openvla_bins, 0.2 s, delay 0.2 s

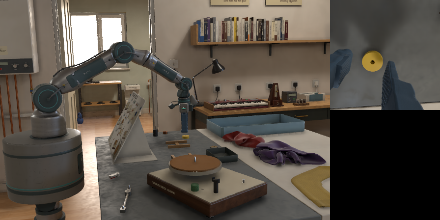R 109 100 1879, 4 97 23, 8 -24 97, 50. Base. Camera 460, -3 -99 -16

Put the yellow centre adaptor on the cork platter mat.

128 128 127 128 128 128 141 128 128 128
